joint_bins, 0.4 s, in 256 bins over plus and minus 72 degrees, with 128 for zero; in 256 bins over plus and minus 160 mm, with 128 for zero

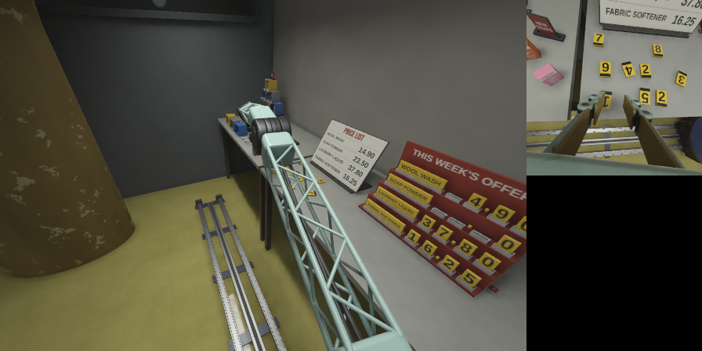R joints 9 71 30 -26 84 91, 1074 -320 96, -12 -42 -90, -99 13 7, 48. Torso joints 38. Base. Head -23 32. Camera 63 175 689, 78 -33 -53, -39 -92 0

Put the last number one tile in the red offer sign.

128 130 130 127 121 131 69 128 128 128 128 128 128
